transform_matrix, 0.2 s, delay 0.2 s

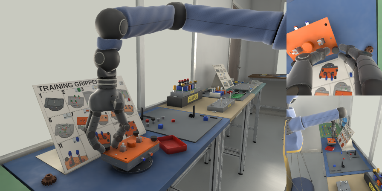R 622 251 79, 1 3 -100, 40 92 4, 25, tips 0 -24 177, 15 23 178, -15 23 179. Base. Camera 185 647 342, 59 -79 -19, -80 -60 -1
matrix: -0.918 0.397 0.015 0.622 0.398 0.917 0.035 0.251 0.000 0.038 -0.999 0.079; gripper: 0.025; thumb: 0.000 -0.024 0.177; index: 0.015 0.023 0.178; middle: -0.015 0.023 0.179
base: 0.000 0.000 0.000

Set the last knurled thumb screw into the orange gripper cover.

matrix: -0.918 0.396 0.015 0.621 0.396 0.917 0.034 0.252 0.000 0.037 -0.999 0.086; gripper: 0.026; thumb: 0.000 -0.025 0.176; middle: -0.015 0.024 0.179
base: 0.000 0.000 0.001
